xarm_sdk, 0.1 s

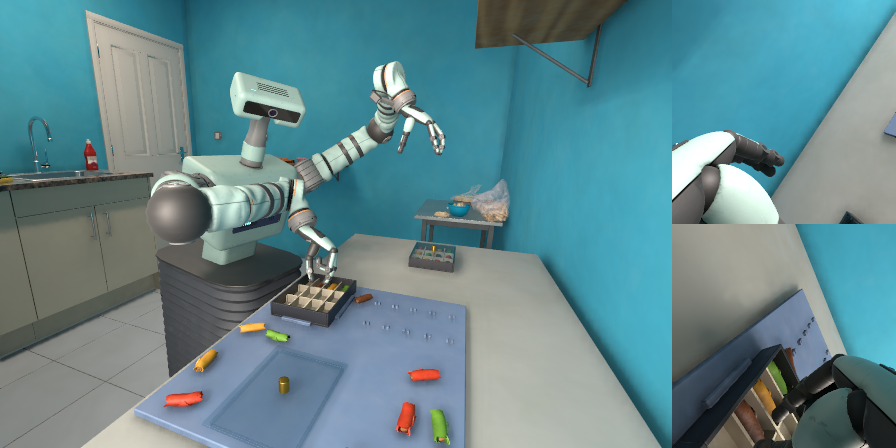R 466 -127 44, 7 -32 -95, 98 21 0, 10, tips 13 23 104, 13 54 106, 6 36 58. L 561 160 318, 0 0 -100, -100 0 0, 81, tips 13 10 103, 18 -89 104, 3 -90 105. Camera 868 -657 329, -55 80 -24, 82 57 2
right.set_servo_cartesian([465.5, -127.1, 43.7, 180.0, 19.0, 102.0])
right.set_gripper_position(107)
right.move_thumb(13.0, 22.7, 104.3)
right.move_index(13.4, 54.5, 105.7)
right.move_middle(5.8, 36.4, 57.6)
left.set_servo_cartesian([561.3, 159.6, 317.6, 180.0, 0.0, -90.0])
left.set_gripper_position(850)
left.move_thumb(12.7, 10.3, 103.3)
left.move_index(17.8, -89.0, 104.3)
left.move_middle(3.4, -89.5, 105.3)

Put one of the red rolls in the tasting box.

right.set_servo_cartesian([470.0, -129.4, 53.7, 180.0, 17.9, 100.5])
right.set_gripper_position(117)
right.move_thumb(13.2, 22.6, 104.3)
right.move_index(13.3, 55.9, 105.7)
right.move_middle(5.8, 36.0, 59.8)
left.set_servo_cartesian([561.4, 159.5, 317.6, 180.0, 0.0, -90.0])
